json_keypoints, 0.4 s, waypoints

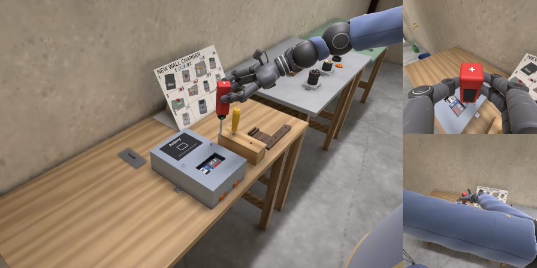R 656 -476 338, 66 55 -51, 64 -77 0, 35, tips 0 -29 175, 15 29 178, -15 29 178. Base. Camera 202 212 790, 50 -62 -60, -77 -64 2
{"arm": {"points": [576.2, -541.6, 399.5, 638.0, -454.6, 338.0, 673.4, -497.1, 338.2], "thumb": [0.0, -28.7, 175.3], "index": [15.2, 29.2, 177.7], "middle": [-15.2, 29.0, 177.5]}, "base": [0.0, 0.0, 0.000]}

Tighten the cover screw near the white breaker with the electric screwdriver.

{"arm": {"points": [649.8, -450.3, 393.3, 679.8, -349.4, 332.0, 716.1, -368.5, 332.1], "thumb": [0.0, 3.6, 161.6], "index": [15.2, 2.2, 168.5], "middle": [-15.2, 3.0, 168.5]}, "base": [-0.1, 0.0, 0.000]}
